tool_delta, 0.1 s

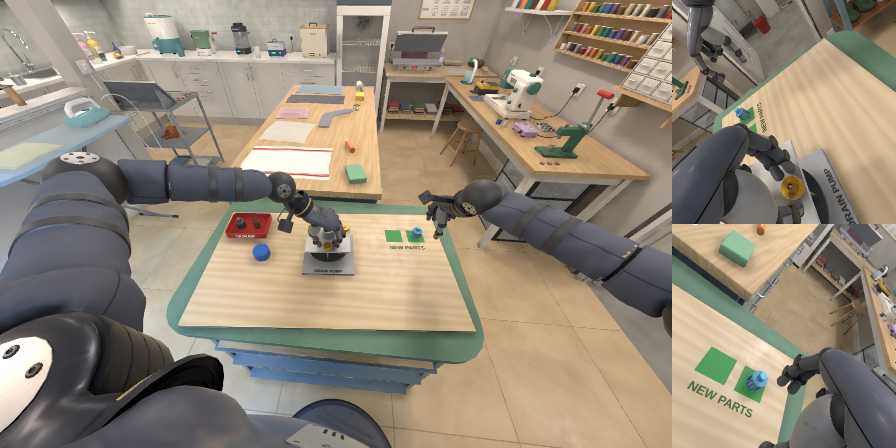R 295 485 466, 0 100 0, 12 0 99, 59, tips 14 9 124, 24 84 126, 6 83 125, -10 40 66, -21 39 59. L -26 511 417, -1 100 1, -100 -1 -5, 28, tips 15 -26 124, 24 -68 125, 6 -68 125, -10 -41 65, -22 -40 58. Base. Head 22 46. Camera 650, 0 72 70, 100 0 0

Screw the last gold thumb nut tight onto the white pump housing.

R500500502500500500499t500500500i500500500m500501500r500500500l500500500 L501500503501500472499t500500500i500500499m500500500r500501501l501500501 B500500500
